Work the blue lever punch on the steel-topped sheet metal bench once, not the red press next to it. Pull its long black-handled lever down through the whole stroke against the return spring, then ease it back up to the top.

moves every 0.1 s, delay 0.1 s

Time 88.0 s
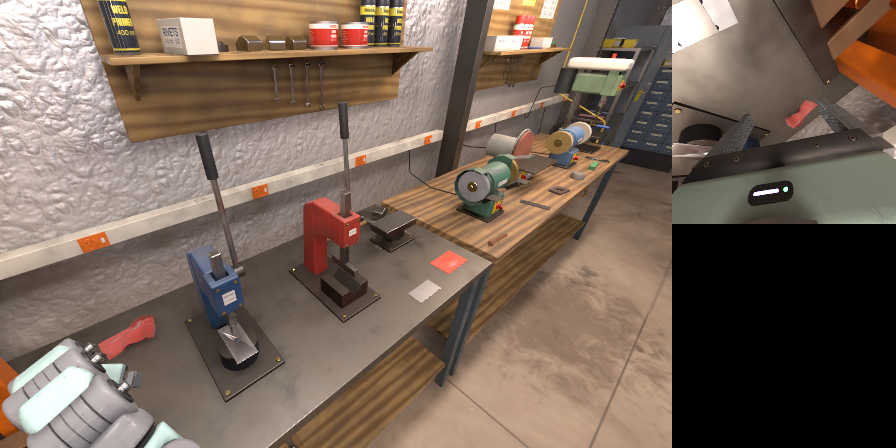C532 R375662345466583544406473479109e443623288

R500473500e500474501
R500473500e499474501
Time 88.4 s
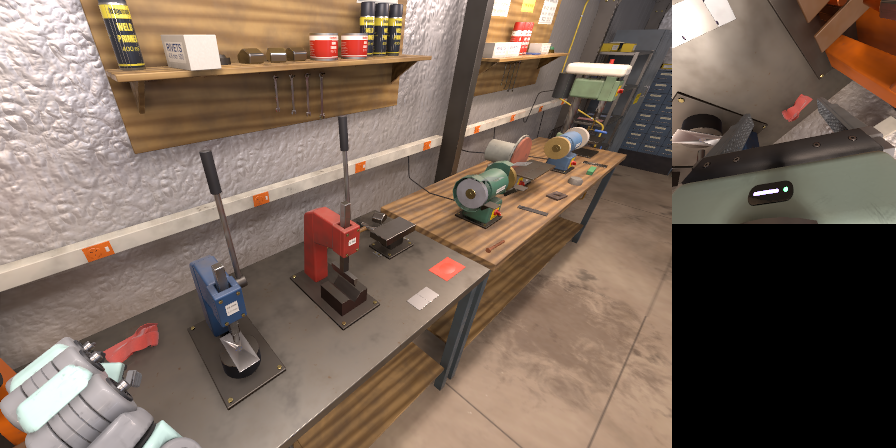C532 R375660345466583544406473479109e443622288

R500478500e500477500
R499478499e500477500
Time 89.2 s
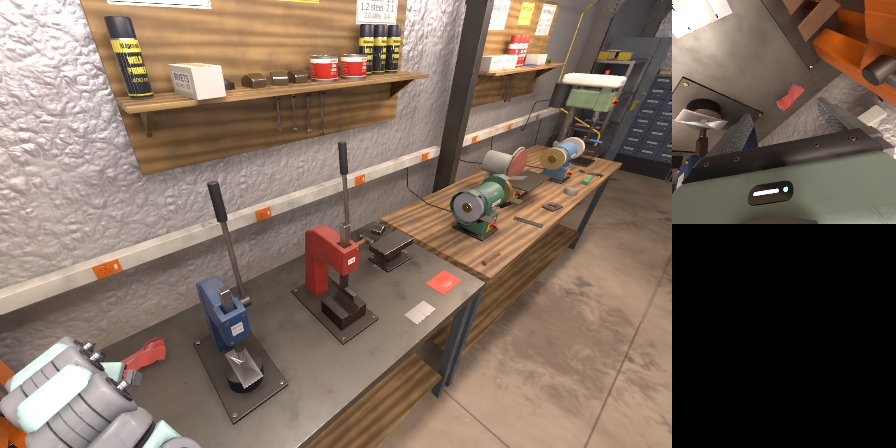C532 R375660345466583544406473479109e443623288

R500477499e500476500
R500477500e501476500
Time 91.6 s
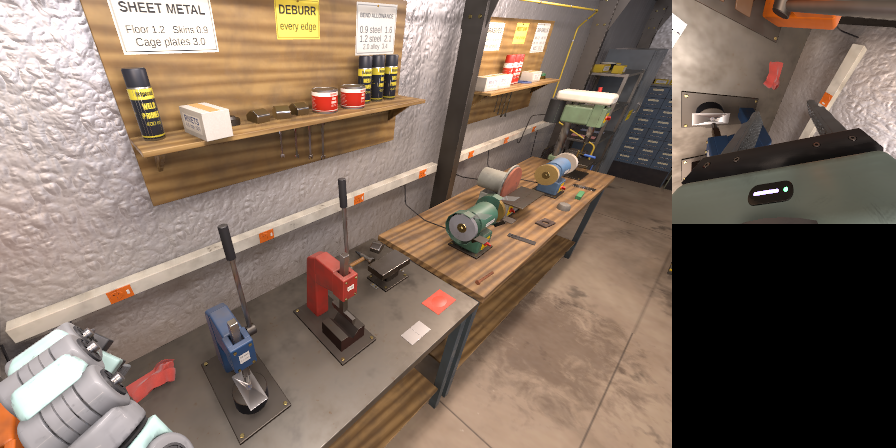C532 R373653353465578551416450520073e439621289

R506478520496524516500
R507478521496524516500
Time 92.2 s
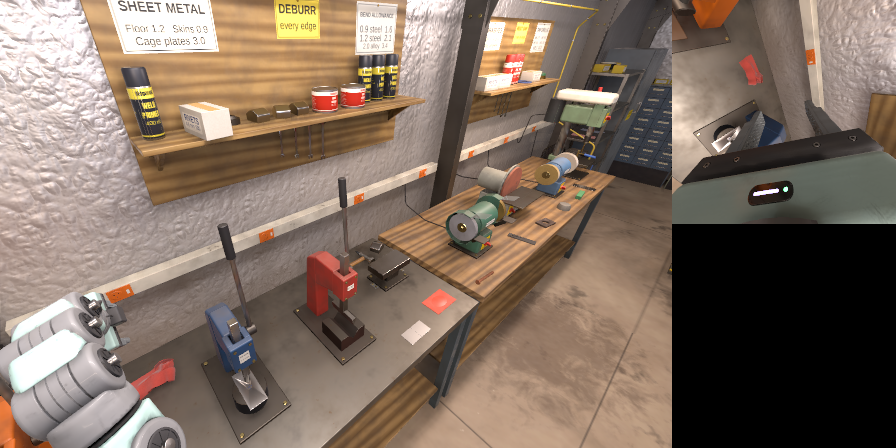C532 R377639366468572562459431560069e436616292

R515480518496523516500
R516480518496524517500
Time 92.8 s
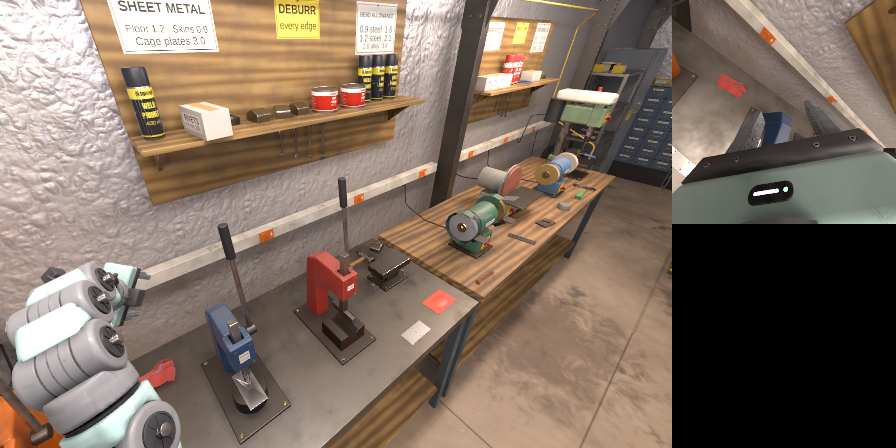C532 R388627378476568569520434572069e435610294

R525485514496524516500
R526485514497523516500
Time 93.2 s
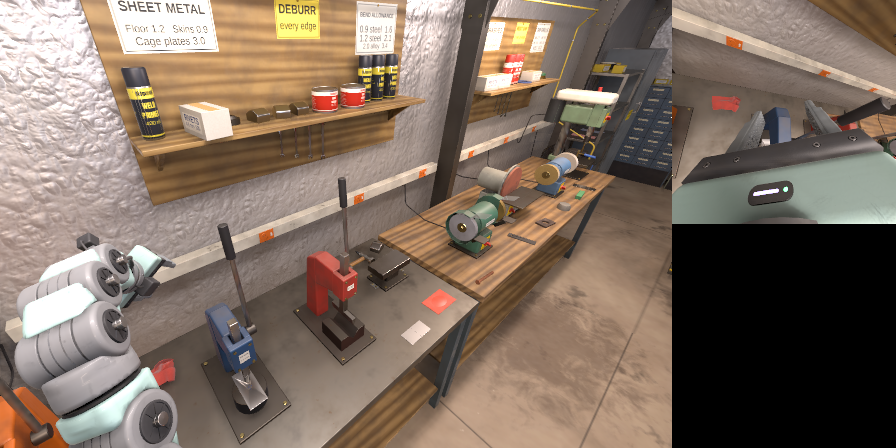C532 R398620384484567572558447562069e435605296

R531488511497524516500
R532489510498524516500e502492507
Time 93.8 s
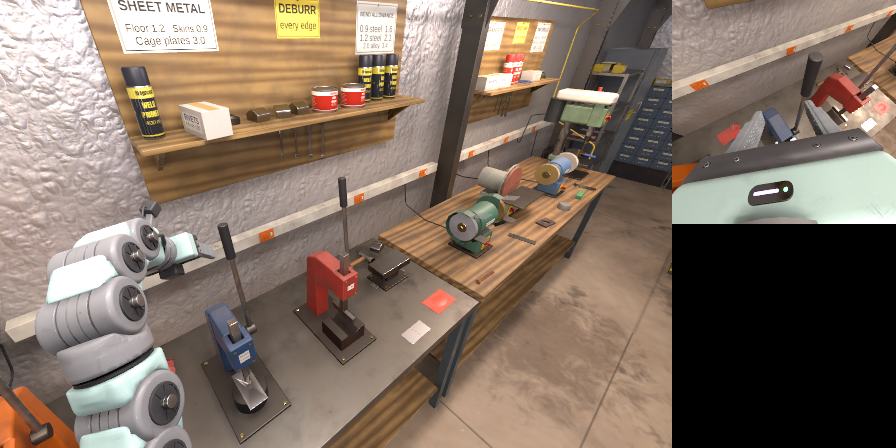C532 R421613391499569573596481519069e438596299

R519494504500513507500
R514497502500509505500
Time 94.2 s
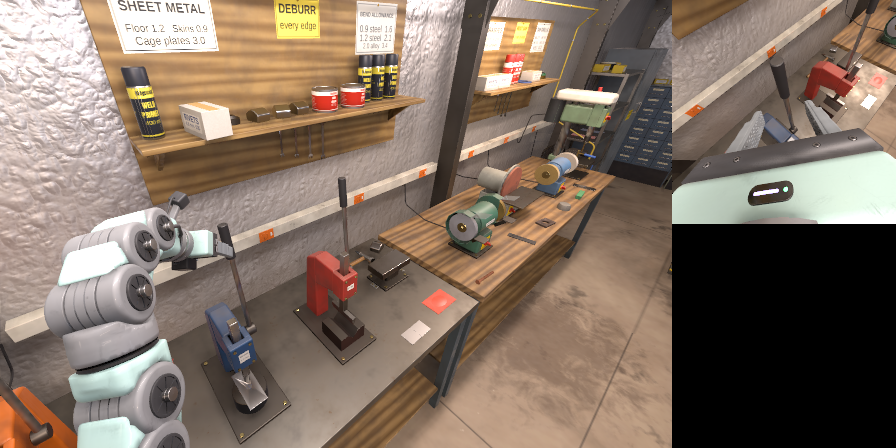C532 R428611392504569572600491503069e438594299

R502500501500501500500
R501500500
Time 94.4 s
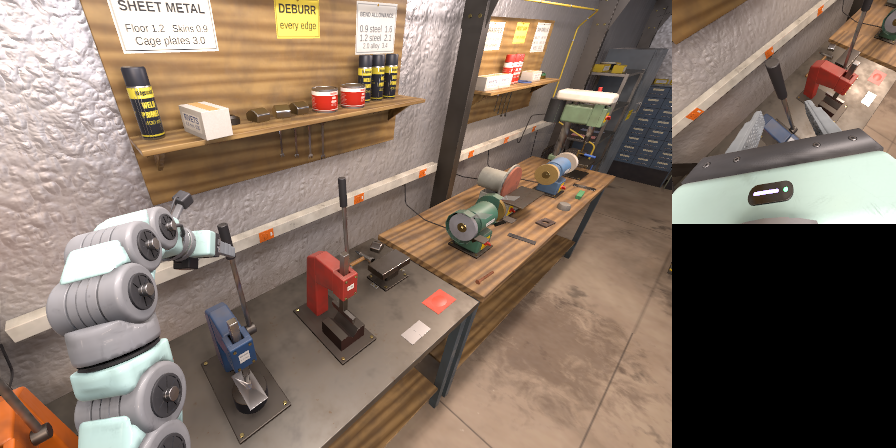C532 R429610393504569572600493501069e438594299

hold
hold
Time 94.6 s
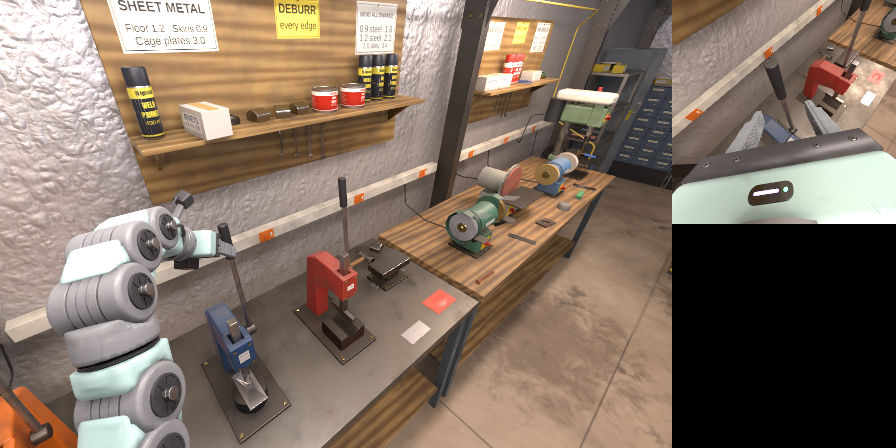C532 R429610393505569572600493500069e438594299

hold
R500507514497500500480
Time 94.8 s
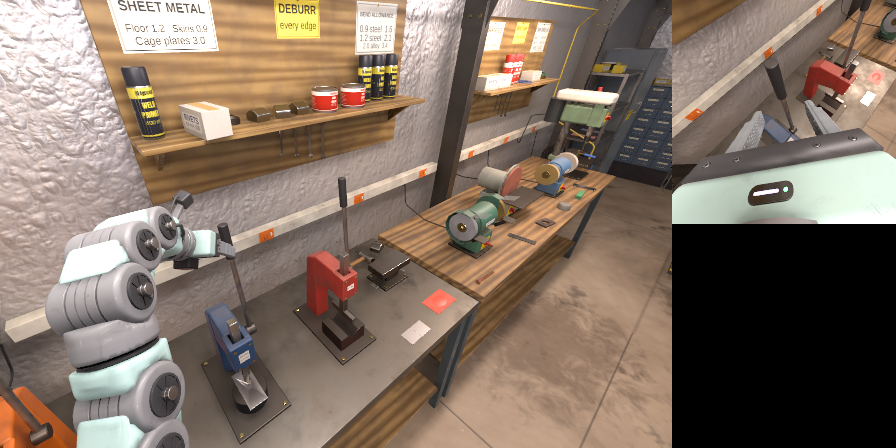C532 R429610393505569572600492500069e438594299

R499514529494500500500
R496516536493500500500e481476525
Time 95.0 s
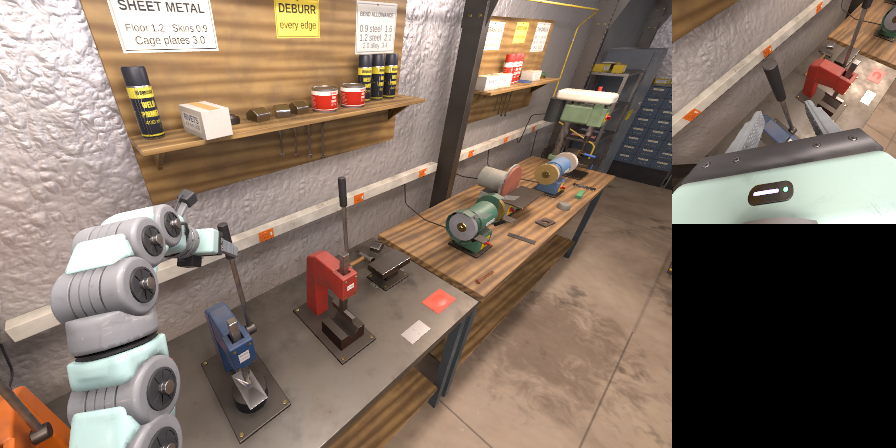C532 R429613397505572570600493500069e436593300

R497516537494500500500
R499513534495500500500
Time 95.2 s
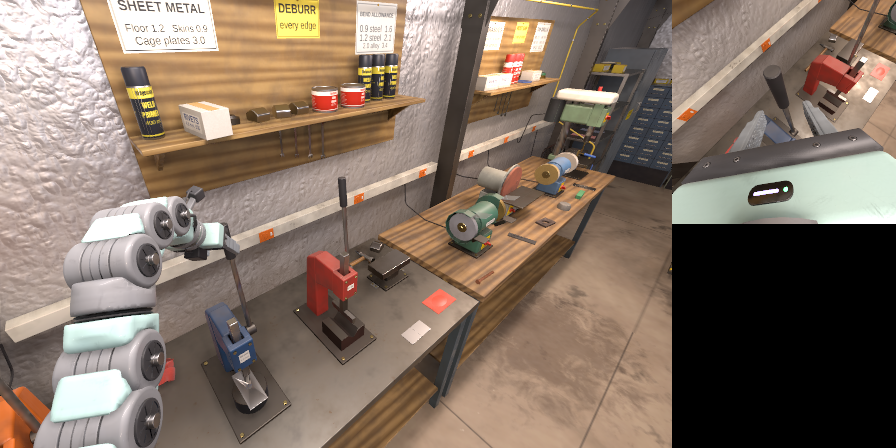C532 R429616405506575565600492500059e431587306

R498510527496500500500
R499508522497500501500e514482524
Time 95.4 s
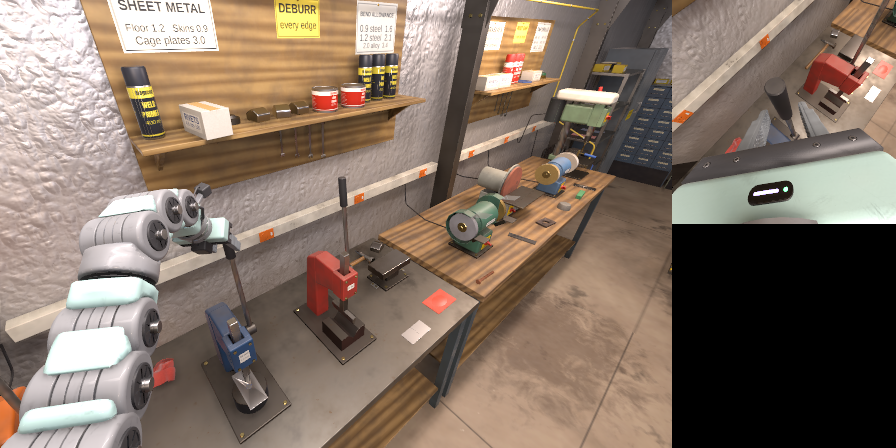C532 R428619411506578562600492500049e430578311

R498507518497499502500e520484522
R501505513498499501500e519477516
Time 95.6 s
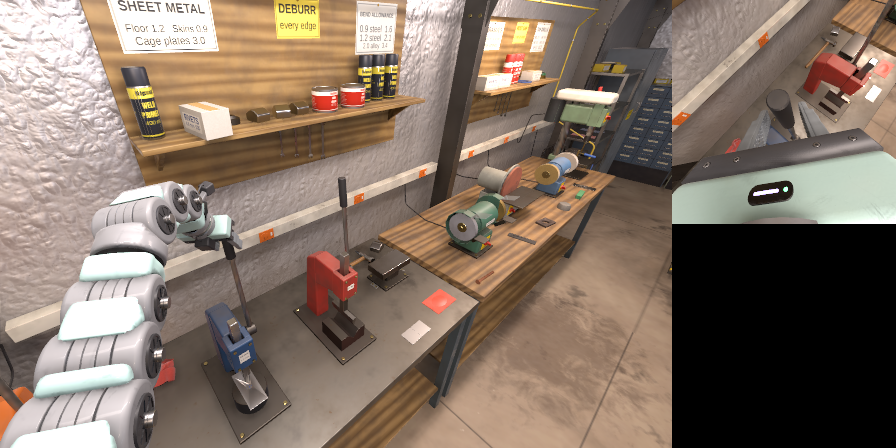C532 R428622416506579560600492500049e432573316

R501500506e512481508
Re505492502
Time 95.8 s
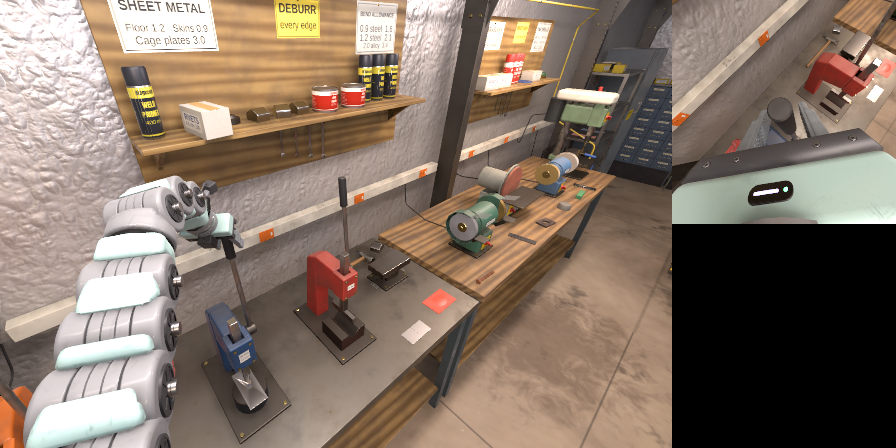C532 R428622418506580559600492501049e436568320

hold
hold
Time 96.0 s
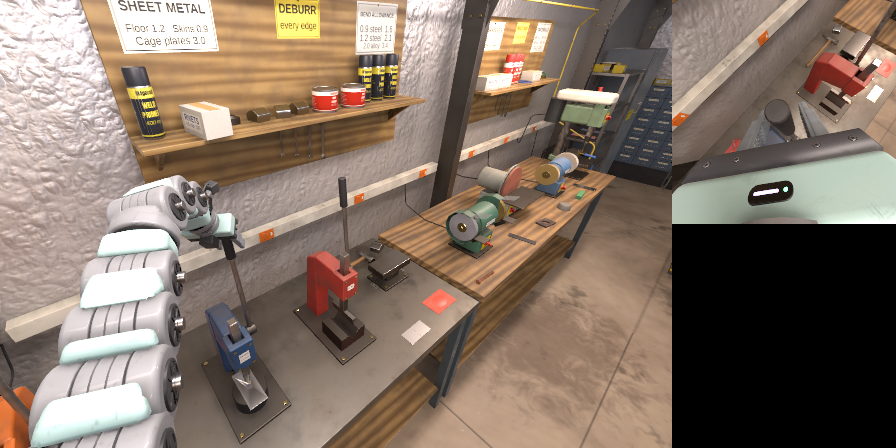C532 R428622418506580560600492501049e437567320

R500500500500500500460
R499500500500500500460
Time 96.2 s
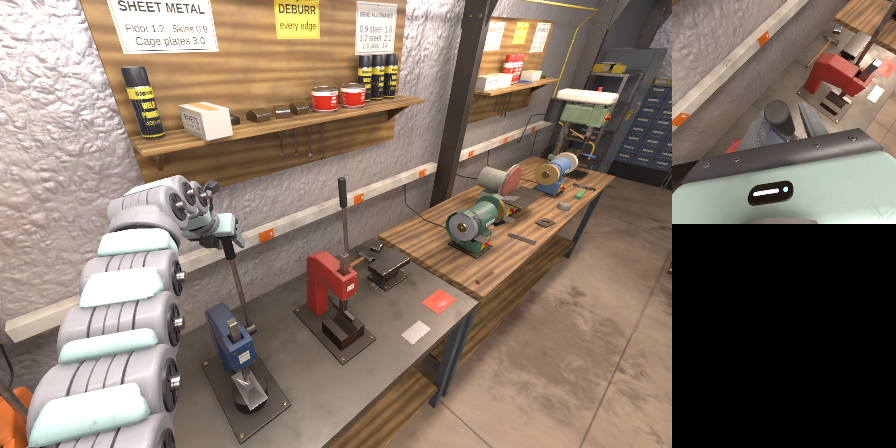C532 R428622418505580560600492501049e437567320

R500500500500500500460
hold
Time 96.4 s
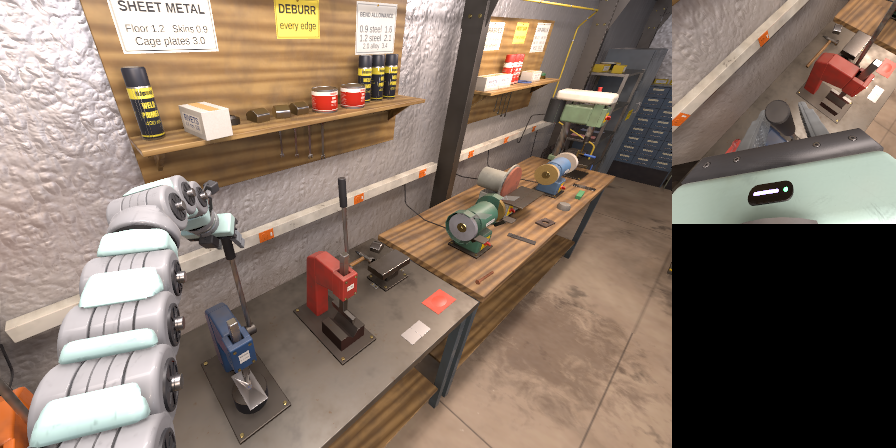C532 R428622418506580560600492501049e437567320

hold
R500500500500500500460
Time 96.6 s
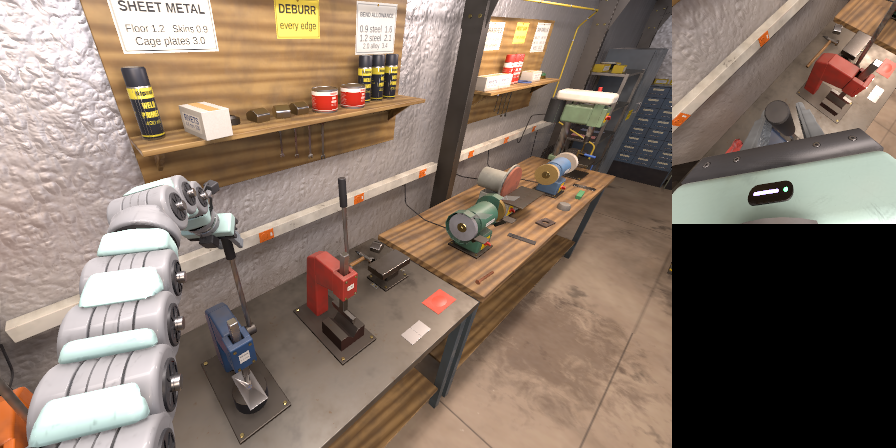C532 R428622418505580560600492501037e437567320

R500500500500500500467
hold
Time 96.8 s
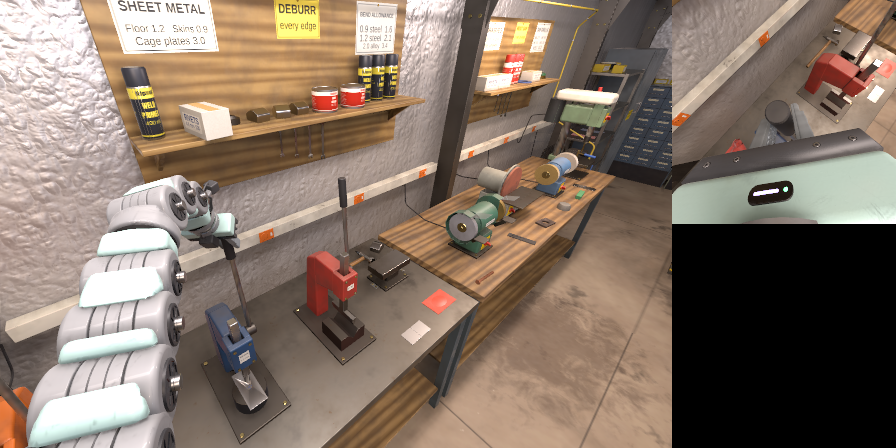C532 R428622418505580560600492501025e437567320

hold
R501498499501500501500
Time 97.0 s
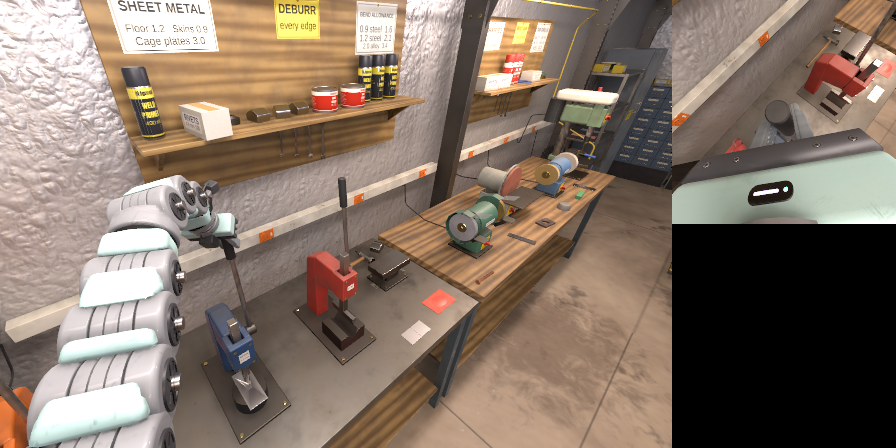C532 R428622418506580560600492501025e437567320

R503498496502500501500
R504499494502500502500e492507487
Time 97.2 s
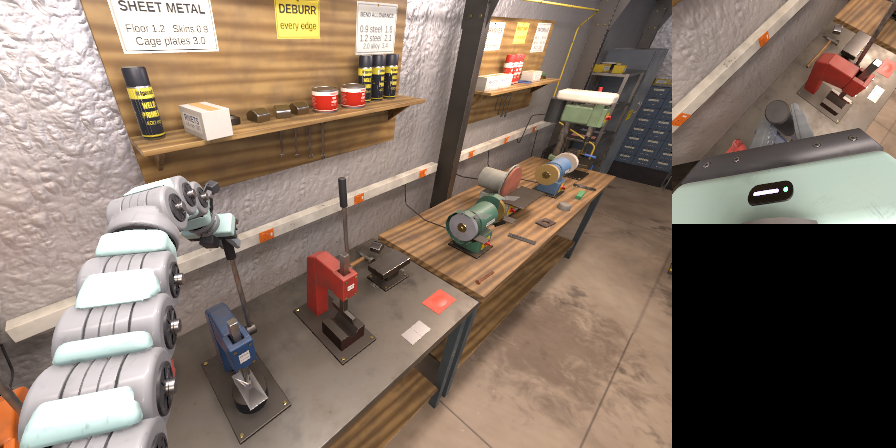C532 R429622418505579561600493501025e436567319

R506499492503500503500e494519486
R509500490504500504500e497533484
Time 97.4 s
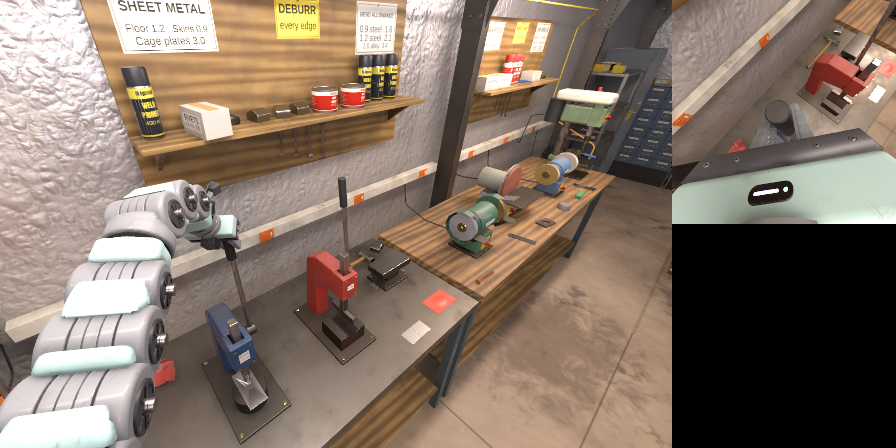C532 R430622416504579561600494501025e435568317

R510500489505500504500
R510500488506500504500
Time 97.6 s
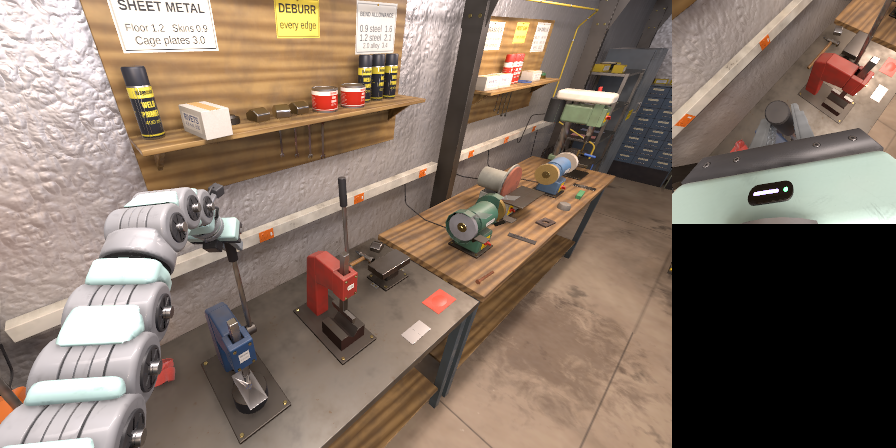C532 R432621414502577563600497500025e434573314

R511500488506500504500
R510501489506500504500e513531485
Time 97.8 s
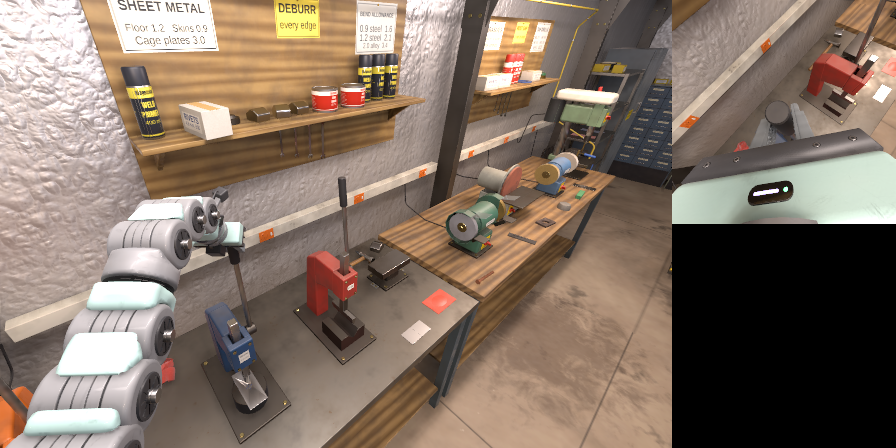C532 R434621411500575566600500500025e435579310

R508501491505500503500
R508501491505499503500
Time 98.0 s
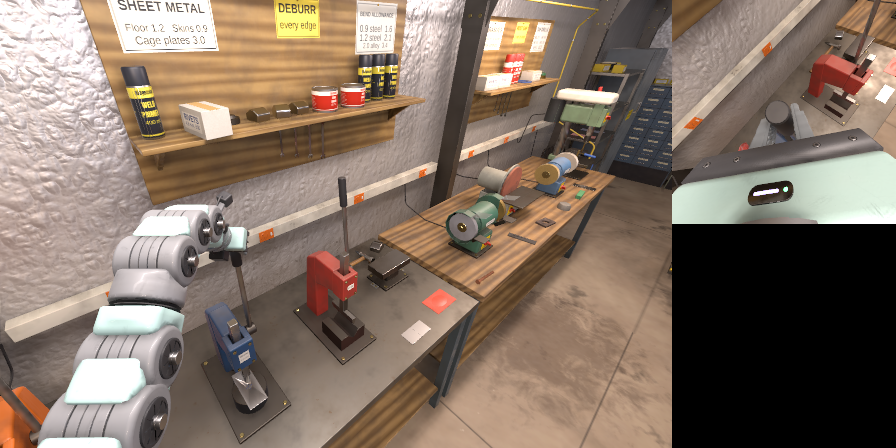C532 R436621409498572569600503500025e437585307

R510500492505500503500e517518486
R511498492505500504500e528524493
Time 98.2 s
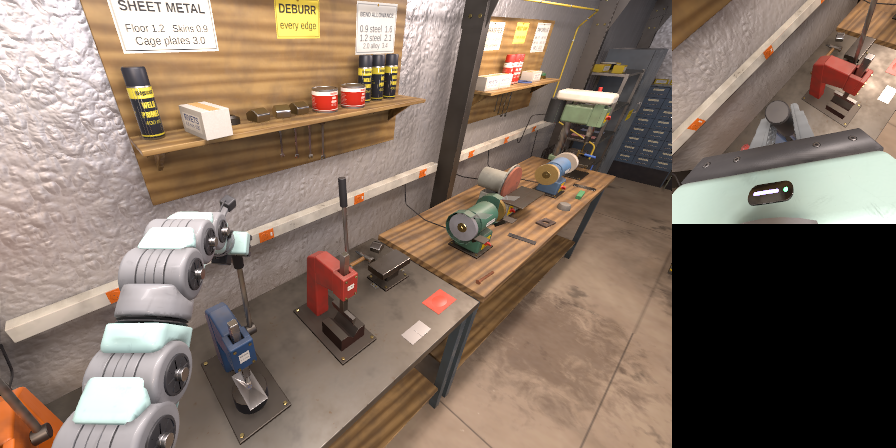C532 R438621407496570572600506500025e442591303

R510498493505500503500e538530497
R509499492504499503500e543528499
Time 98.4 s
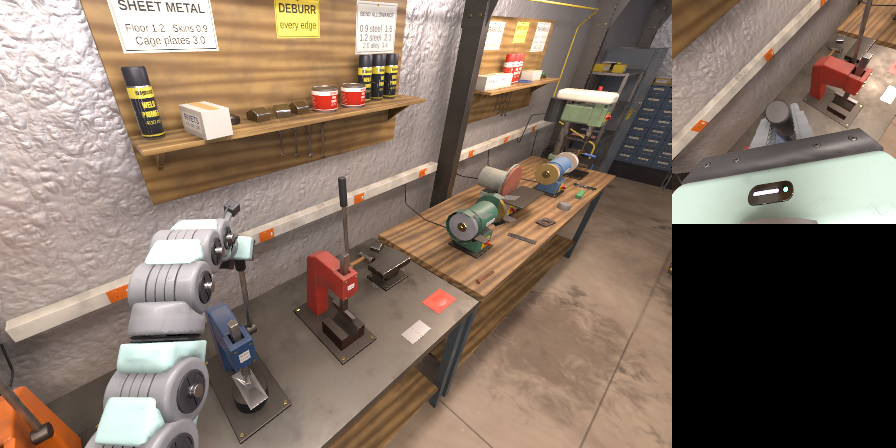C532 R439621405495568573600507500025e445594302

R511499490504499504500e550525499
R514501486506499505500e561527496
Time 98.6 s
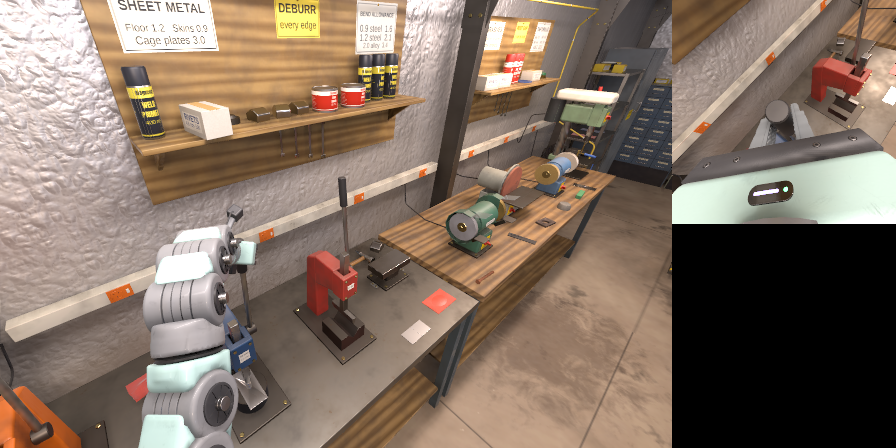C532 R441621403494565576600510500025e453600301

R517502483507499506500e565524490
R518503482507499507500e561519486
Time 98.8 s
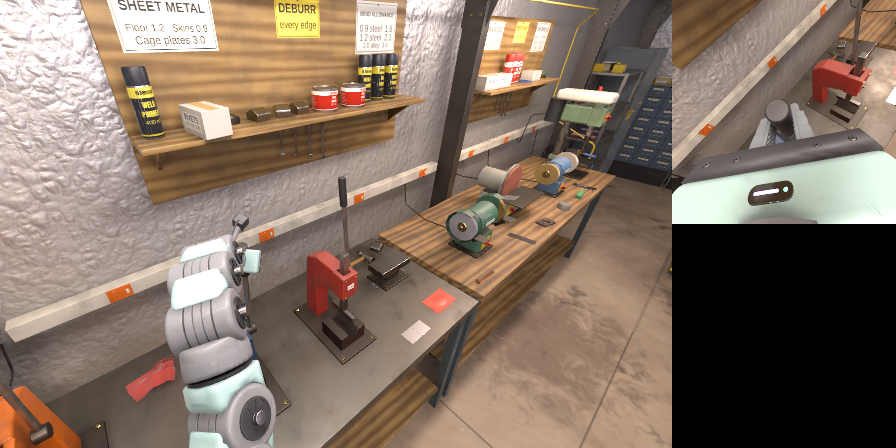C532 R444621400491560579599513501025e465606300

R521506479508499508500e562518480
R525509474510498509500e568522471
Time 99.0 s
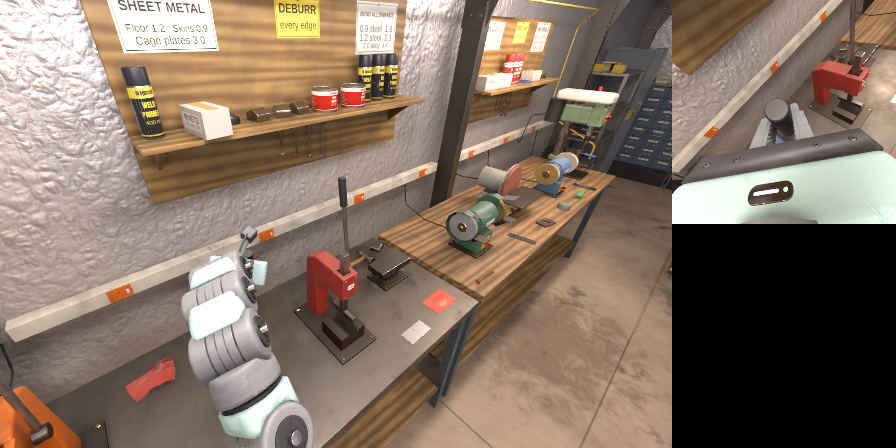C532 R448623394488553584598519502025e484613294

R527514470511498511500
R527518470510498511500
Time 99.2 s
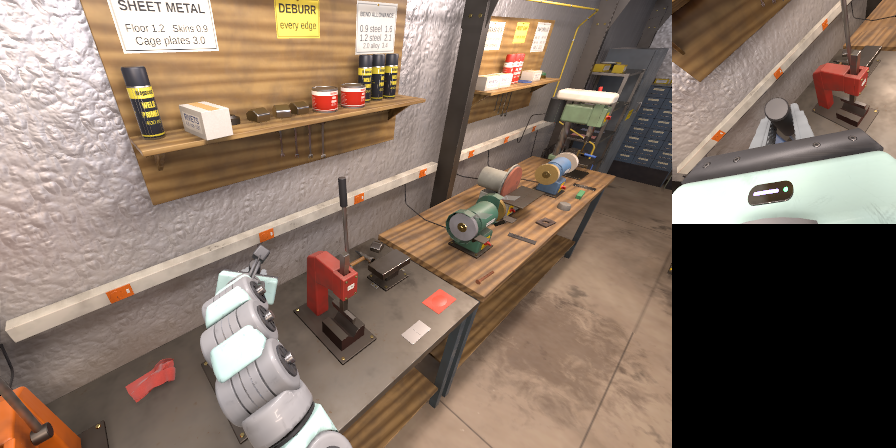C532 R452625389485546588597525504025e492616290

R526520471510498511500e537558463
R527523471511499512500e525570458
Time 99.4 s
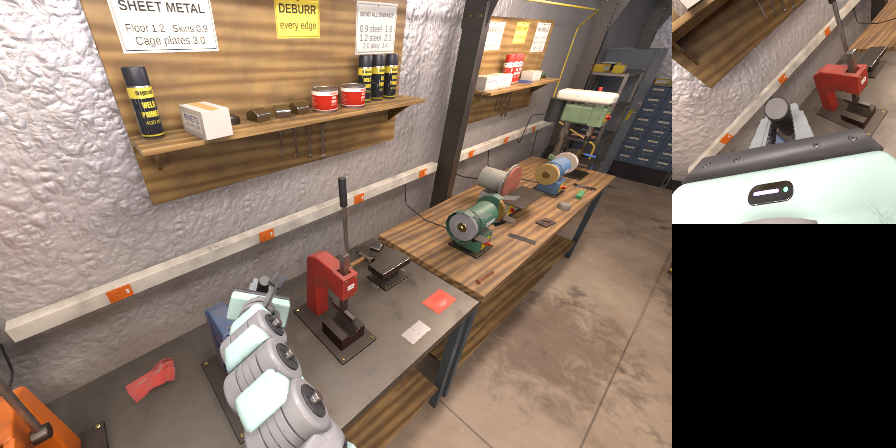C532 R458629381480535592594533508025e507628278

R528526471513499513500
R525527474513499512500
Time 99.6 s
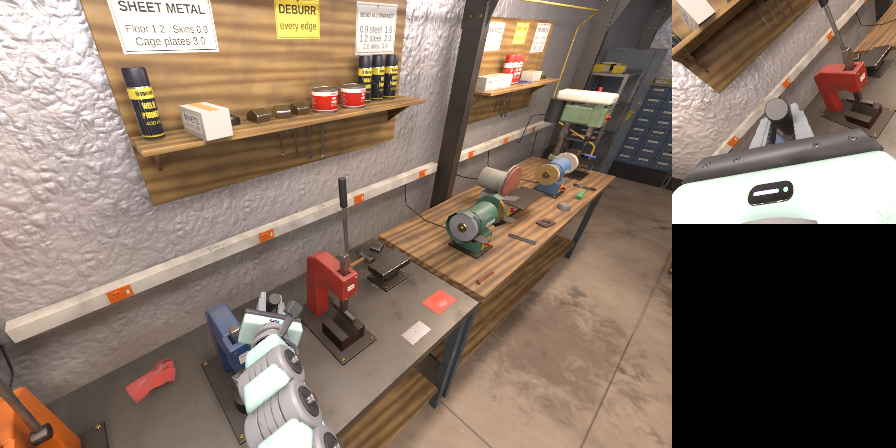C532 R464635375477523595591540512025e512643267

R521524479511500511500
R517522483509500510500
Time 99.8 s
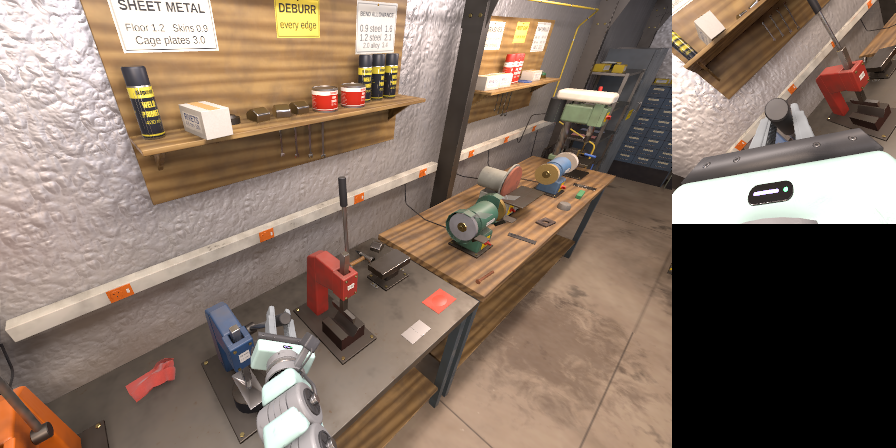C532 R467638371476515596589544515025e513648261

R515519487507500508500
R512516490505499506500
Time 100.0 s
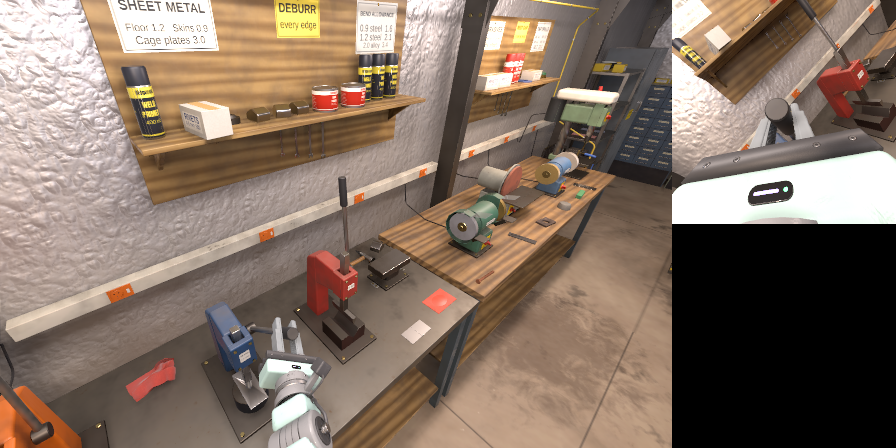C532 R470643367476507597586548518025e513657253

R510513492504499505500
R508511494502500505500
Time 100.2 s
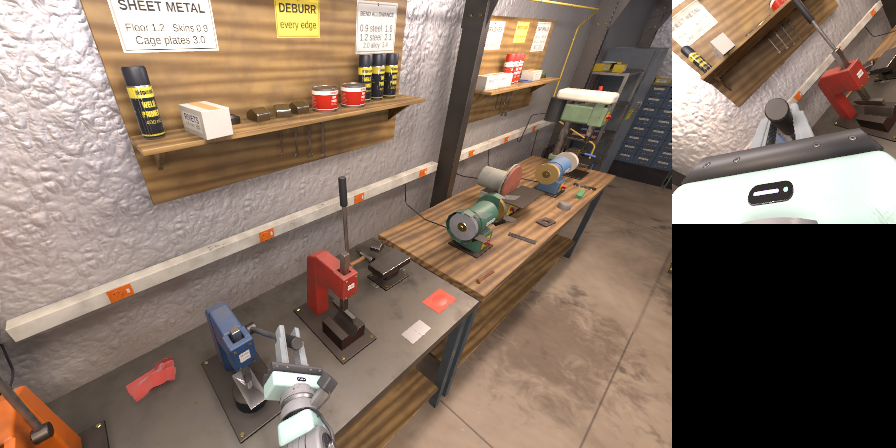C532 R471646365475502597584550521025e512662247

R507509496502500504500
R506508497501499503500
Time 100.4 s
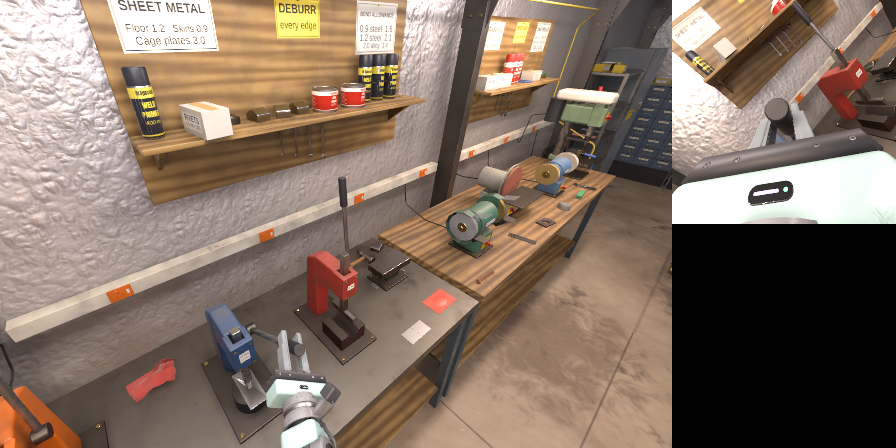C532 R473648364476498597583552522025e510667243

R505506498501499503500
R505506498
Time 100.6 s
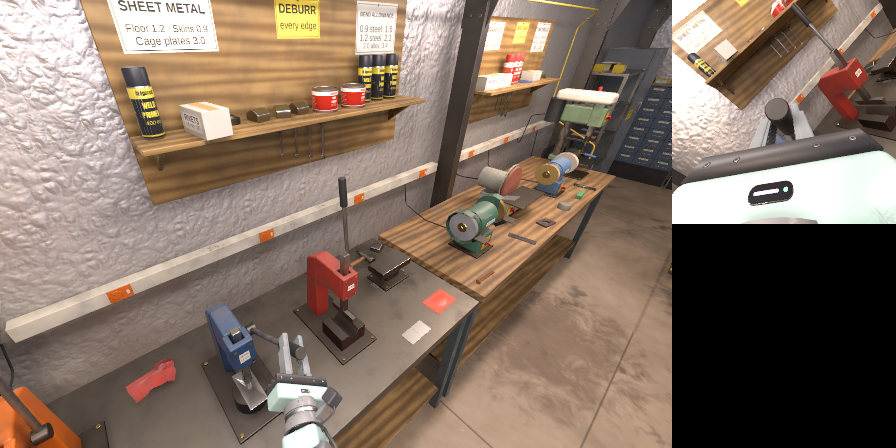C532 R473649364476497597583552522025e510668243

hold
hold
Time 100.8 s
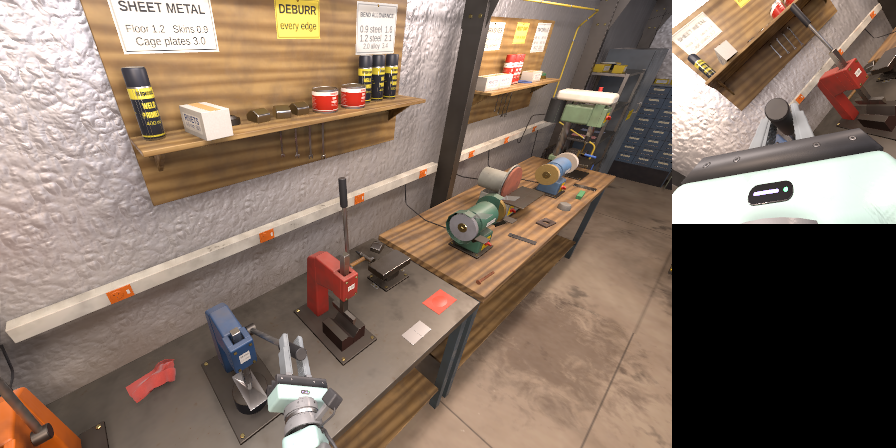C532 R473649364476497597582552522025e510668242

R505506498
R505507497501498502500
hold
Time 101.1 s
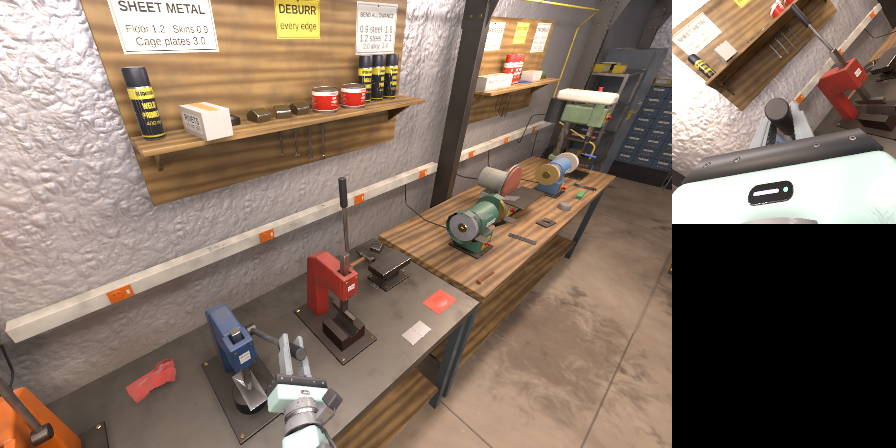C532 R473649363476497597582553522025e510668242

hold
R503502500499498501500
R500497503497498499500
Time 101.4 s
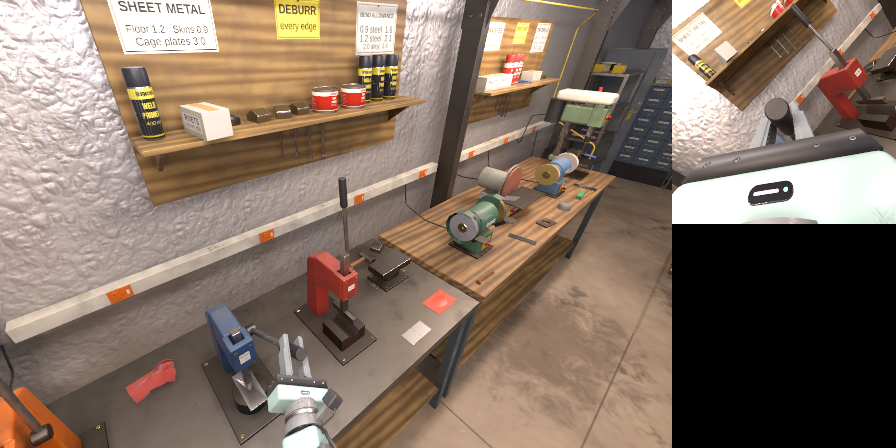C532 R473649363476497597582553522025e510668242

R497490508495498497500
R493483513492498495500
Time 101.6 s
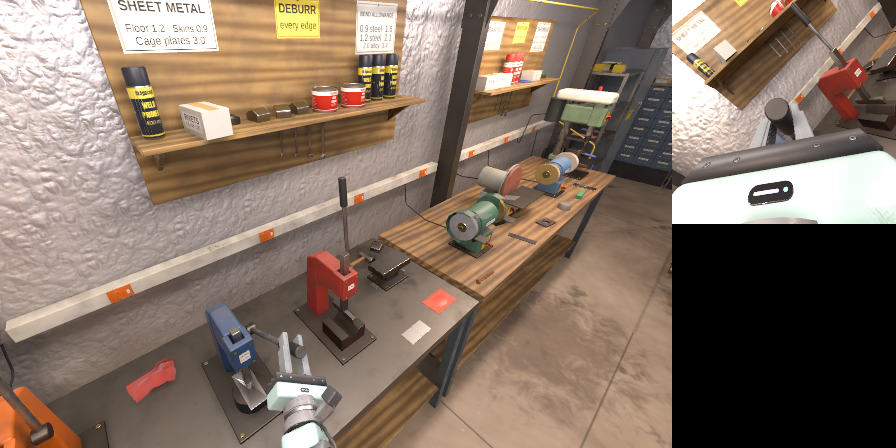C532 R472648364476499597583552521025e510667244

R489478518491499493500
R486475521491498491500
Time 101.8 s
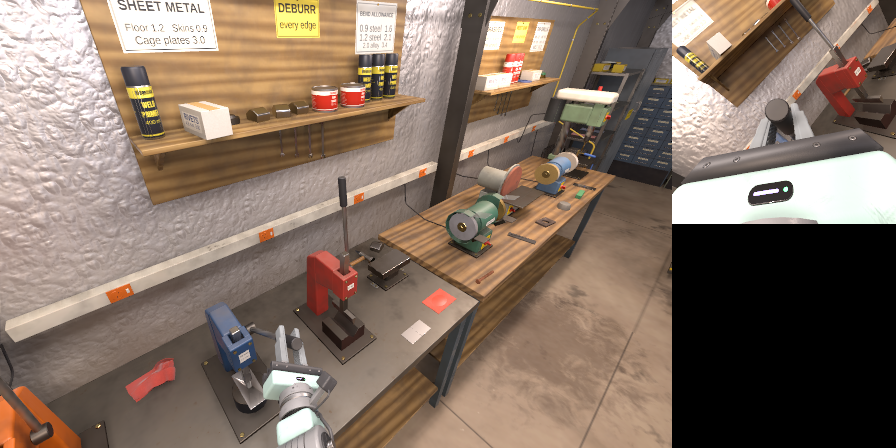C532 R470643367476510597586549516025e512656254

R483474525490498490500
R482475527490498490500
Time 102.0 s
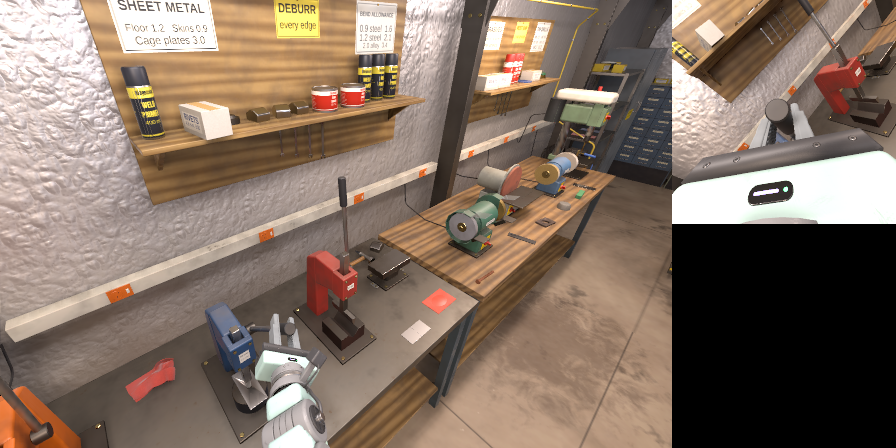C532 R467639371477517596588546513025e513651259

R481477528490498490500e485454548
R480479530490498490500e477457546
